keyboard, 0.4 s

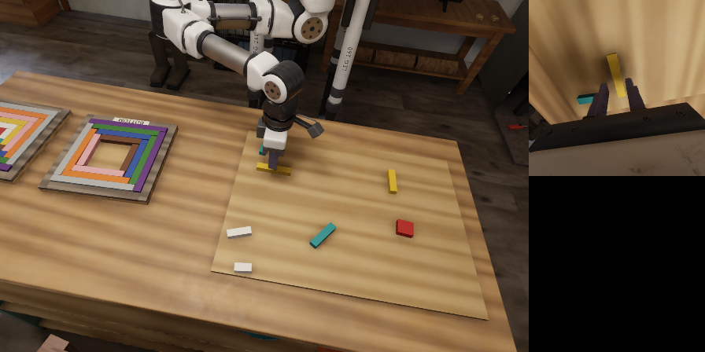R 58 587 509, 0 100 0, -17 0 -98, 31. Base. Camera 641, 5 79 61, 100 -6 0

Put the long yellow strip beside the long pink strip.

> d3 f5
